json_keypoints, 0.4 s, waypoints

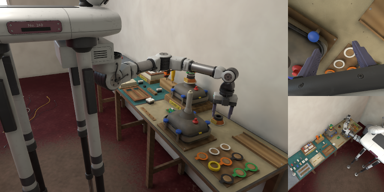R 773 -228 922, -3 0 -100, 74 -67 -2, 68. Base. Camera -27 -864 1470, 42 80 -43, 89 -46 2
{"arm": {"points": [776.6, -227.1, 1042.4, 740.9, -197.9, 923.2, 806.0, -257.4, 921.8]}, "base": [0.0, 0.0, 0.000]}

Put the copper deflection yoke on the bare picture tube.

{"arm": {"points": [890.9, -121.6, 997.1, 855.7, -94.4, 877.2, 923.9, -150.2, 876.9]}, "base": [0.1, -0.1, 0.000]}
